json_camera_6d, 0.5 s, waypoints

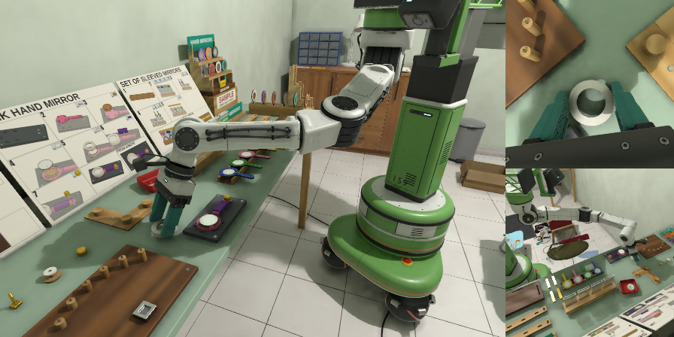R -213 129 687, -34 93 16, -62 -35 70, 57. Camera 456, -1 -89 -46
{"arm": {"position": [-0.213, 0.129, 0.687], "rotation": [-0.708, -0.138, -0.692, -0.618, -0.353, 0.703], "gripper": 0.057}}

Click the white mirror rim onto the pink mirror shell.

{"arm": {"position": [-0.213, 0.114, 0.680], "rotation": [-0.707, -0.138, -0.694, -0.619, -0.353, 0.701], "gripper": 0.046}}
